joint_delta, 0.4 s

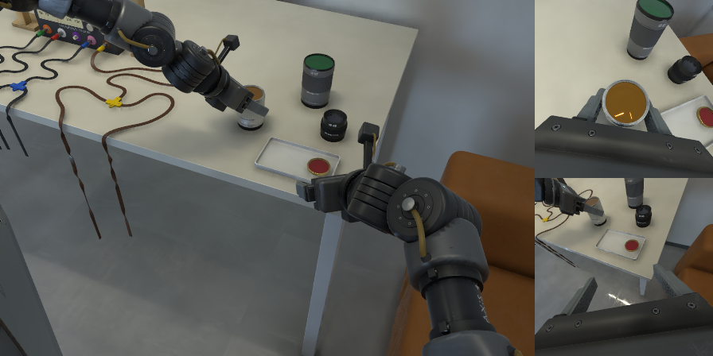R joints 54 3 -64 75 -45 -24 -124, 584 153 111, 29 71 -64, 93 -37 1, 99. L joints 70 60 -106 87 -11 -27 -75, 639 480 55, 72 5 -70, 7 -100 0, 62. Torso joints 766. Camera 163 -241 686, 42 57 -71, 83 -56 3

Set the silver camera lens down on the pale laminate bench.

L501501500501498500500524
